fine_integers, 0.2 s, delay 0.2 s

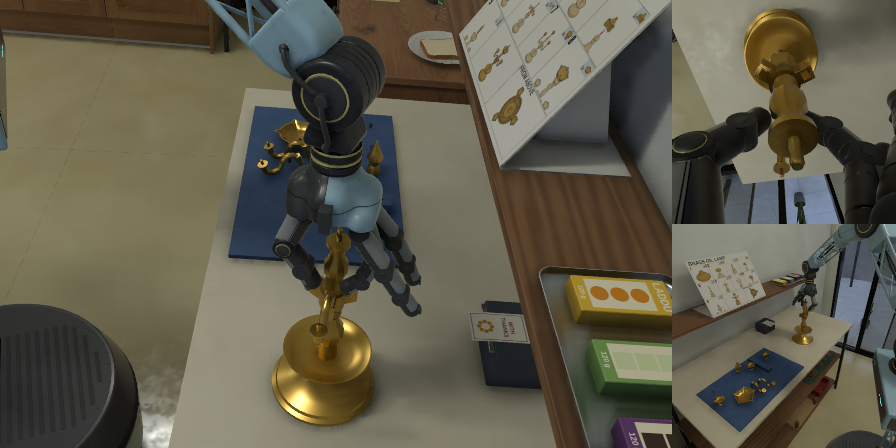R 565 -558 253, 1 -8 -100, 86 -51 5, 24, tips 0 -25 175, 30 105 171, 0 22 177, -30 109 169. Camera 301 -1159 906, 31 70 -65, 94 -34 8
56488,-55849,25273,26640,15139,-410,2385,0,-2492,17463,3034,10466,17134,0,2224,17709,-3034,10942,16934

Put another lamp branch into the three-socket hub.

56534,-55777,32386,26651,15137,-415,3094,0,-2792,17563,3034,12335,15824,0,2628,17816,-3034,12369,15731
